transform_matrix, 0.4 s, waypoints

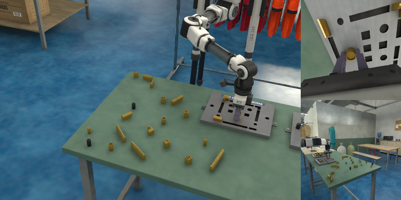R 814 158 38, 0 -1 -100, -100 7 0, 27. Base. Camera 2035 154 927, -78 -25 -57, -31 95 1
matrix: -0.072 -0.997 -0.002 0.814 -0.997 0.072 -0.007 0.158 0.007 0.002 -1.000 0.038; gripper: 0.027
base: 0.000 0.000 0.000

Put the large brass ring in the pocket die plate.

matrix: -0.068 -0.998 -0.001 0.814 -0.998 0.068 -0.006 0.158 0.006 0.000 -1.000 0.034; gripper: 0.000
